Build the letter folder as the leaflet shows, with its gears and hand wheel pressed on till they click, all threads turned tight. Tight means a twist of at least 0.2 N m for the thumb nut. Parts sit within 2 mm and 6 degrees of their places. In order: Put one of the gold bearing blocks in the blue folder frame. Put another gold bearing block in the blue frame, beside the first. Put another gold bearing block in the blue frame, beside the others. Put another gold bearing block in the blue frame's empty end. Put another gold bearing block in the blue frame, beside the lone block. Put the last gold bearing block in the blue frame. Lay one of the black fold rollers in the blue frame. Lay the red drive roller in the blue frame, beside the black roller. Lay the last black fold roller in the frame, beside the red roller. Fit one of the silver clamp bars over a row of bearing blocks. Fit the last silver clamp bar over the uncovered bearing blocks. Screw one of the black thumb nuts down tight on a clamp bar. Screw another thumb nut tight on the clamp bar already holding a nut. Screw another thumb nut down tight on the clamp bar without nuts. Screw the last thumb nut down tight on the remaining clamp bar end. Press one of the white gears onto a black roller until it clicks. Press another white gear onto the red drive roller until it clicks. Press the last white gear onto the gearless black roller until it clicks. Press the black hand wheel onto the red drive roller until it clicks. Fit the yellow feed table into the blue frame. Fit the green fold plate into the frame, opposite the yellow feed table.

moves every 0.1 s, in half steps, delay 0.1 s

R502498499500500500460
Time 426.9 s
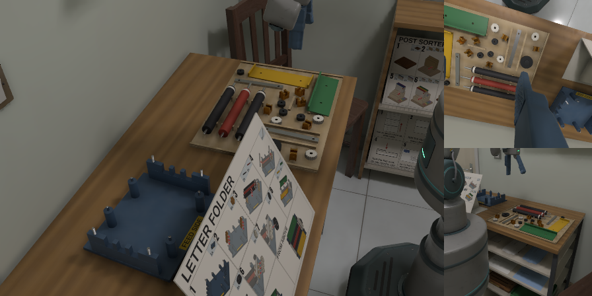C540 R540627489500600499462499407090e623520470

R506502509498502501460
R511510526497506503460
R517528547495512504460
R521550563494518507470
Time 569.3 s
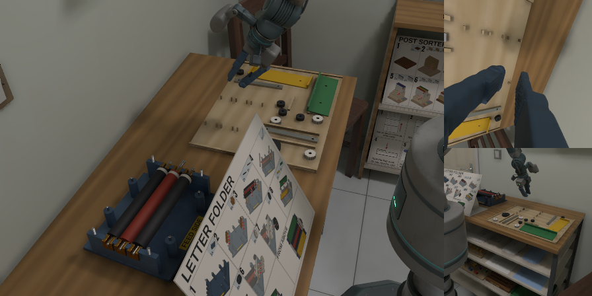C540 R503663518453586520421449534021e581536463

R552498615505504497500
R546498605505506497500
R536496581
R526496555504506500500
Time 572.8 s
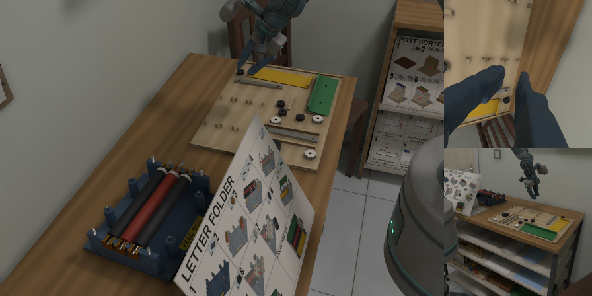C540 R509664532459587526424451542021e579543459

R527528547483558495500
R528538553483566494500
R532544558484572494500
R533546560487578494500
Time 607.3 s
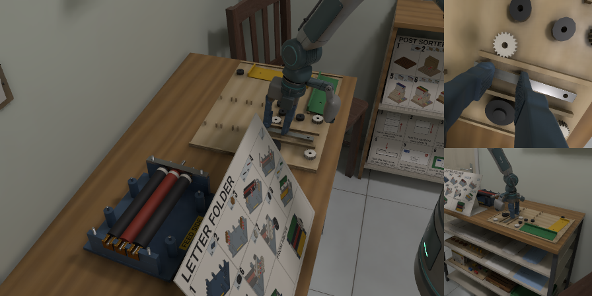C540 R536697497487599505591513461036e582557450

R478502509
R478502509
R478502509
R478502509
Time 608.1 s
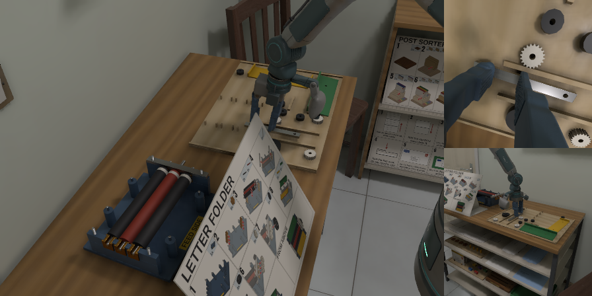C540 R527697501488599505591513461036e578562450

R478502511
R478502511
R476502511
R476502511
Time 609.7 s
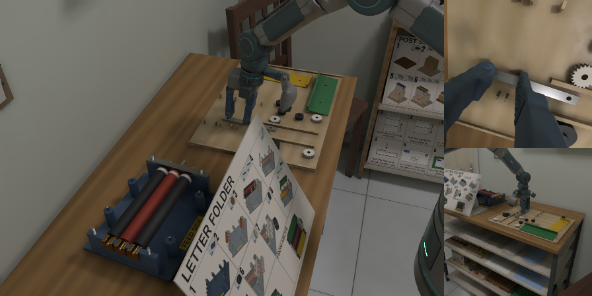C540 R509696510487599505591513461036e571575453

R499488498
R499474498
R500474496
hold
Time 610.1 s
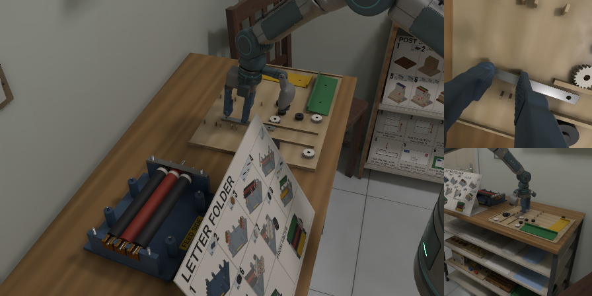C540 R509695511487599505591514461036e571574452

hold
R500496500
hold
R501492497497508499485
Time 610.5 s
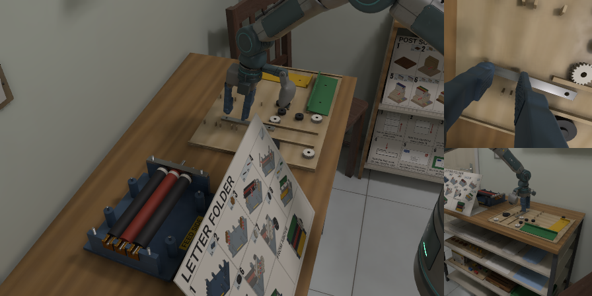C540 R509693511487599505591514461036e571573452

R502484495493524498500
R504482494485548500500
R503484492477570498500
R504488491472586496500
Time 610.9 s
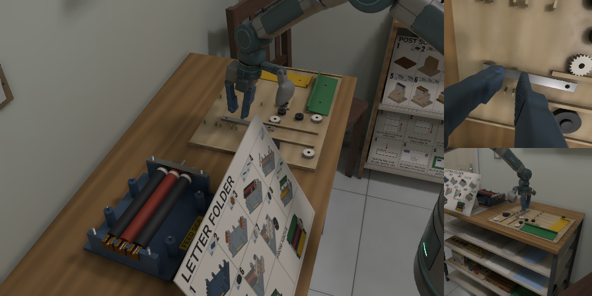C540 R509691510488599502584511446021e571573452

R502490490469592494500
R504492490468596491500
R503492490469596486500
R503494491469592485500
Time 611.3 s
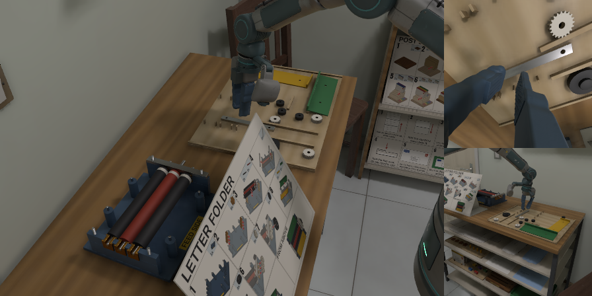C540 R509689509489599487535492407021e572578456

R503494490472586484500
R504500490475572487500
R500508492483552489500
R501512496489530493500
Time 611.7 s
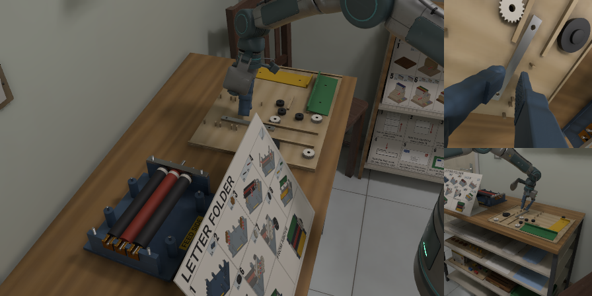C540 R509689507489596474476472407021e573585459

R500506496
hold
hold
hold
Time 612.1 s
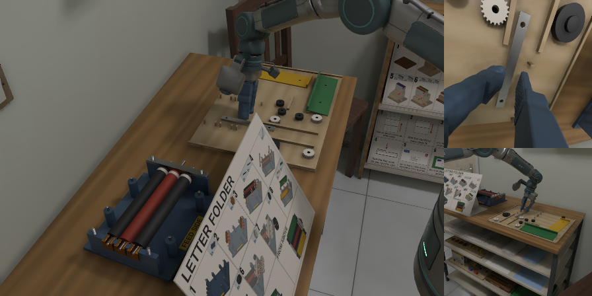C540 R509691507488595470463468413021e573588460

hold
hold
hold
R504496498
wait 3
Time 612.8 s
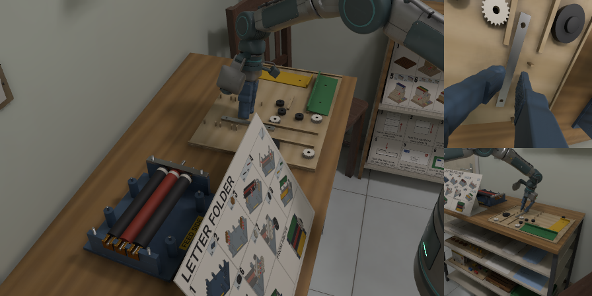C540 R510691507488595471463468413021e573588460

R498500492
R495504489
R495518489
R497532495
R501540497
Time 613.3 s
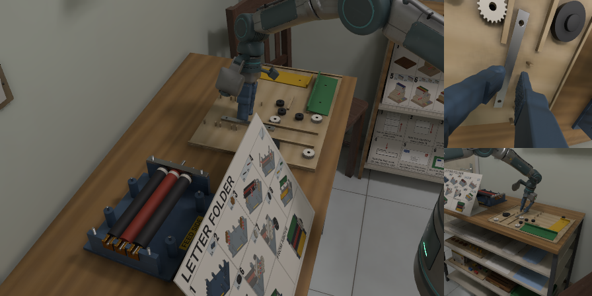C540 R509694506488595471463468413021e572590460

R501536497
R503520496
hold
hold
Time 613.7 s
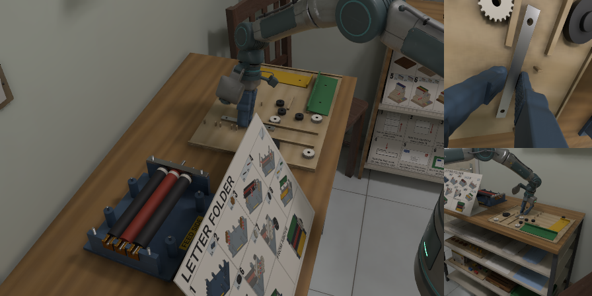C540 R509698507488595471463469412018e572593461

R501512493
hold
R501512493498500501497
hold
hold
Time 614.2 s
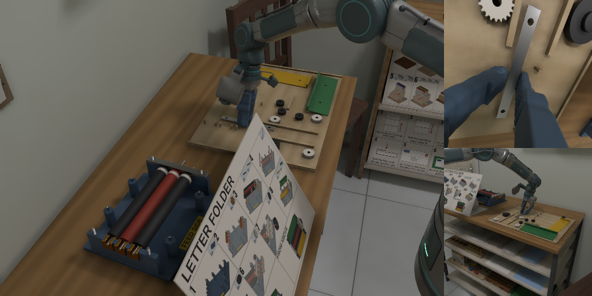C540 R509698507488595472463470412017e572593461

hold
hold
hold
R500510491499500498492
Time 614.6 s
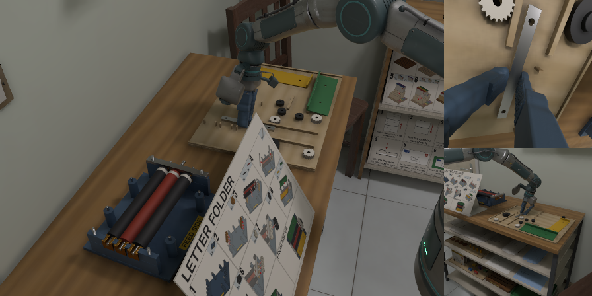C540 R509698507487595471463469413015e572593461

R500510491499500498493
hold
hold
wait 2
R500488491
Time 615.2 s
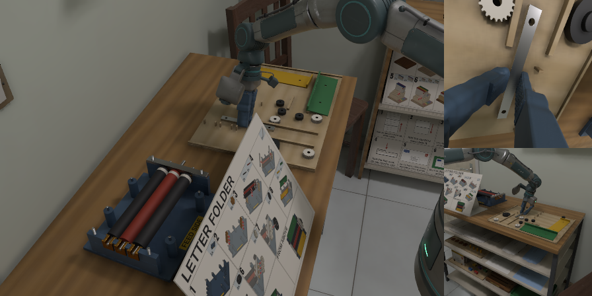C540 R509698507487595471463469413015e572594461

R500462491
R502426495
R502396495
R492384480
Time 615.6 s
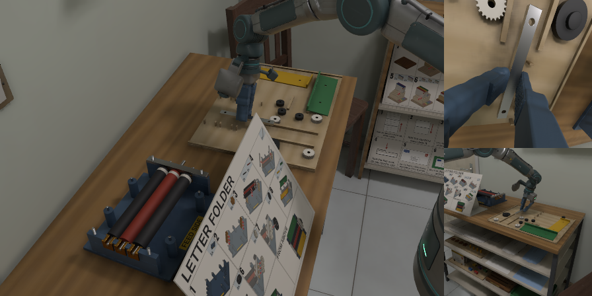C540 R508687506488595471463469413015e573584459

R475390456500500500500
R453424423
R439460399
R429488384
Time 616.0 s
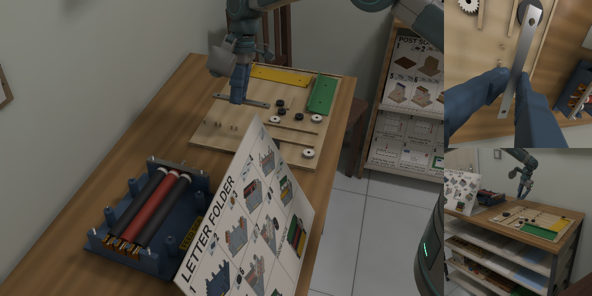C540 R502672495488595471463469413015e572573453

R427494385
R427496384499502503500
R429496384
R430496383
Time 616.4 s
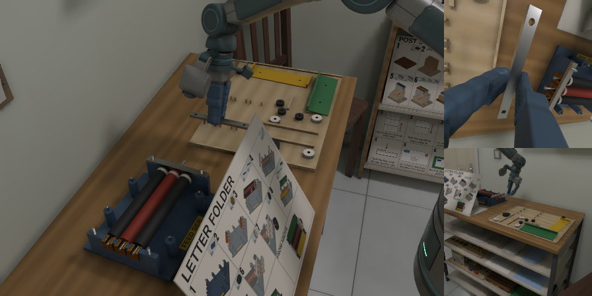C540 R487671473488595471462469413015e565568441

R428494384500502500500
R428496384
R426496383
R429496384
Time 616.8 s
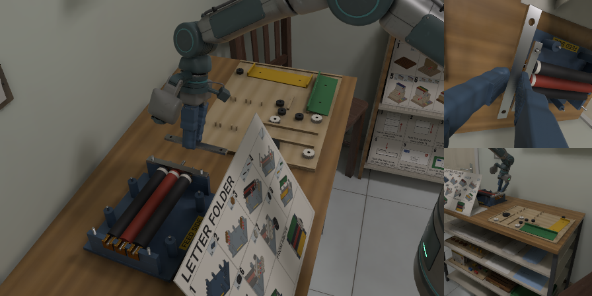C540 R472671449488595472461469413015e557567429

R427496385
R430498386499502503500
R431500387
R440508401
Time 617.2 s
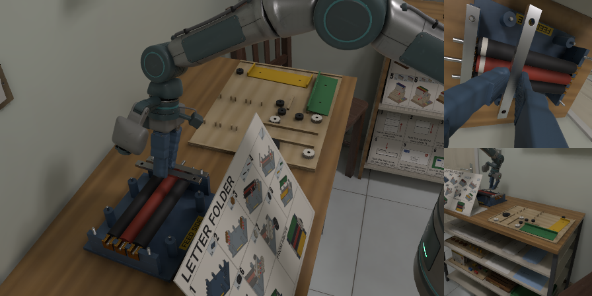C540 R455671423487595472460469414015e548573414

R450520420
R469532451
R486534474
R498522492
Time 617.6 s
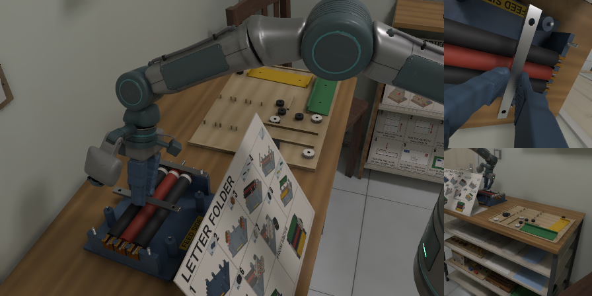C540 R448678411487595471461469414015e543581408

hold
hold
hold
hold
hold
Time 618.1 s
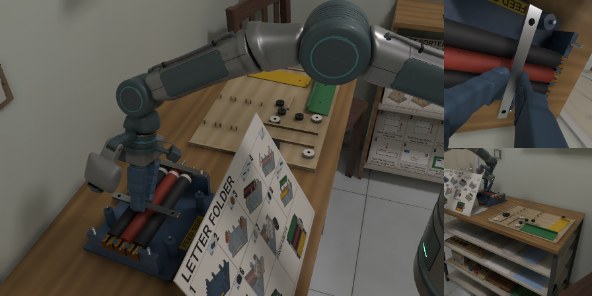C540 R447679411487595471461468414015e542582408

hold
R504496503
R505496504
hold
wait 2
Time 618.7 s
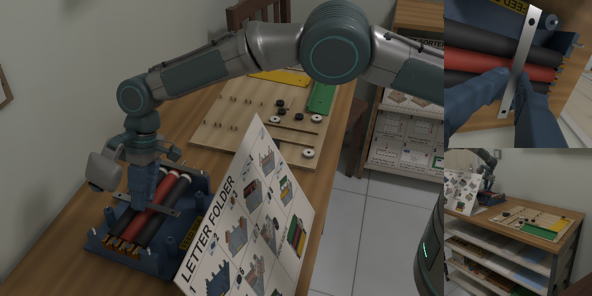C540 R448679411487595471461468414015e543582408

R502504499
R500510500500502500500
hold
R503500501
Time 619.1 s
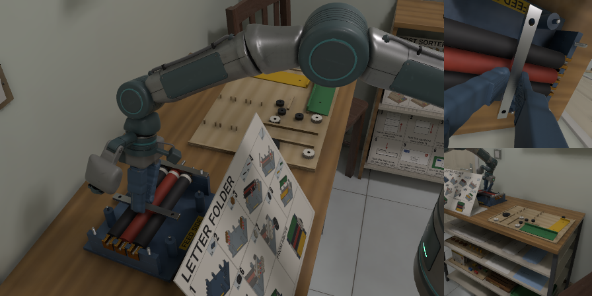C540 R447681411487595471460468414015e542583408

hold
hold
R503496501
R503498501500500500511
hold
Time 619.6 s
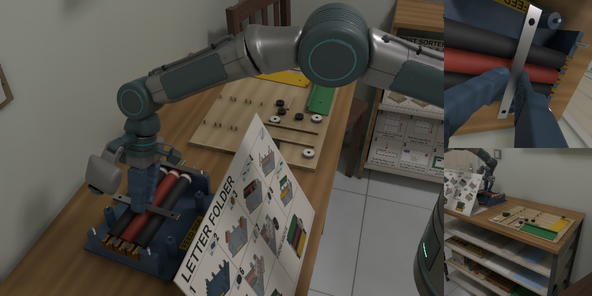C540 R447681411487595471460468414015e542583408

hold
hold
hold
hold
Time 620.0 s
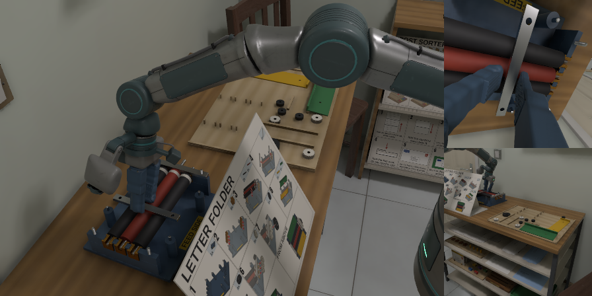C540 R447680411487595471460468414024e542583408

R513492495503500498500
R525484488509500495500
R546482476520498491500
R566486470530498488500
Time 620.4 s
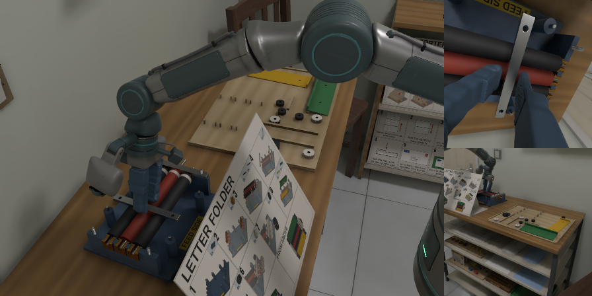C540 R451679409490597478459475412026e544577405

R575492467534498487500
R570498471531500486500
R550510480522500489500
R531520490512500492500
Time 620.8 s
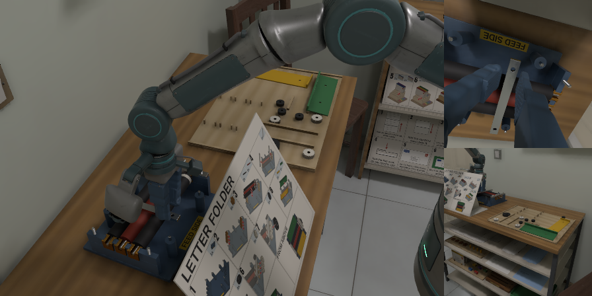C540 R463678404497600496458496409026e547566397

R516526497505500496500
R508524498
R504514500
R503504501
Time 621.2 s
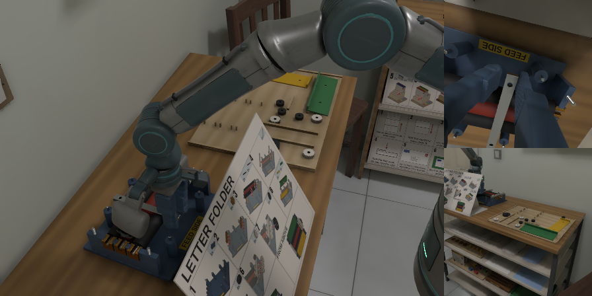C540 R466684403500600500458500409026e546567394

hold
hold
R503496501500500500475
hold
hold
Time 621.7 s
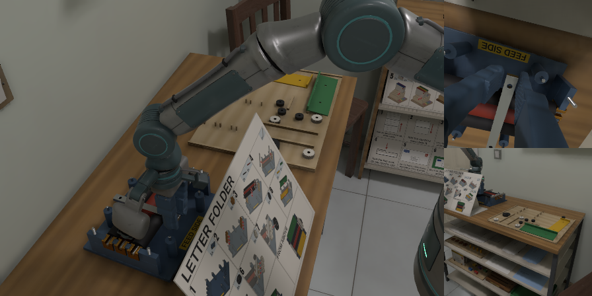C540 R466684403500600500458500409016e546568394

hold
R501484497
R498460495
R489450476
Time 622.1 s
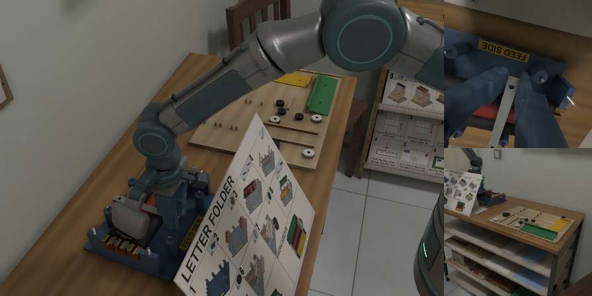C540 R465681402500600500458500409016e547566394

R476458447
R464480422
R457490412
R464502426501498502500
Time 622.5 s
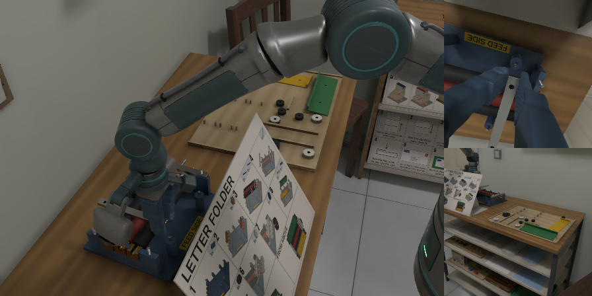C540 R459676389501600500458500409015e544570387

R478512451
R489514476
R499506492
hold
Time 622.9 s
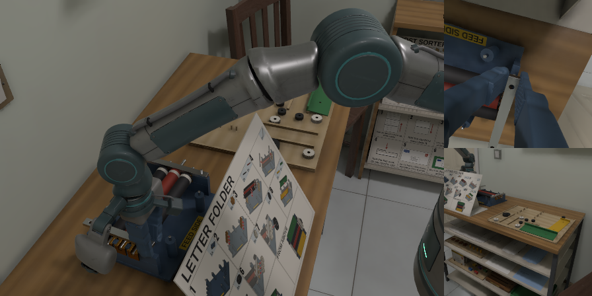C540 R455679382500600500459500409015e542574383

hold
R503496501
R503498501
R504502500
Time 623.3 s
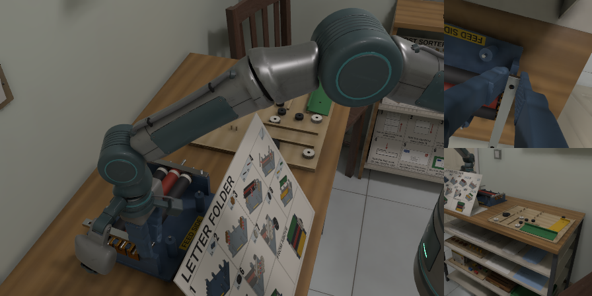C540 R455679381500600500459500409015e542574383

R509504500
R507506501
R504508500
R503510501
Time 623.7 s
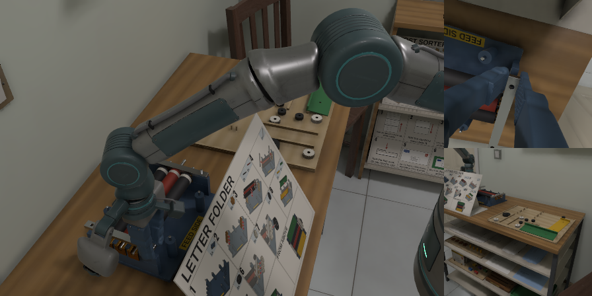C540 R456681381500600500459500409015e542575383

R503508501
R503502501
hold
hold
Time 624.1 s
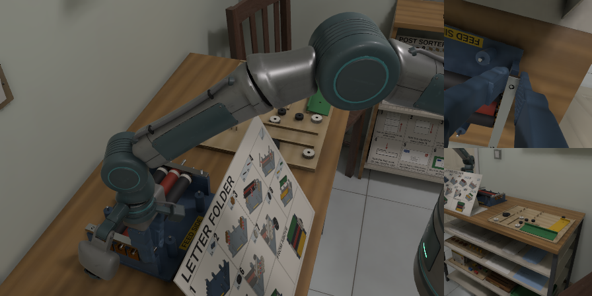C540 R456682381500600500459500409015e542576383

R503510501
R503520501
R504518500
hold
hold
